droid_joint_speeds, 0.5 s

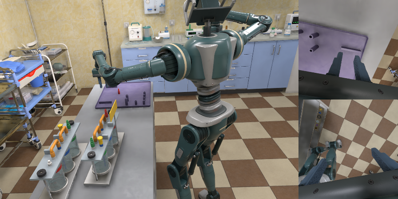R joints 30 106 -6 125 -64 102 -147, 279 -384 341, 0 0 -100, 0 -100 0, 110. L joints 69 42 -57 65 -111 99 -22, 568 356 153, 0 -1 -100, 63 78 -1, 28. Torso joints 481. Base. Camera -705 897 731, 72 -51 -46, -60 -80 -5

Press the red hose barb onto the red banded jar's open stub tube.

[0.00, 0.01, 0.02, 0.02, 0.02, 0.00, 0.02, 0.00, -0.01, 0.02, 0.01, 0.02, 0.01, 0.00, 0.00, 0.74, 0.000, 0.068, -0.035, -0.403]
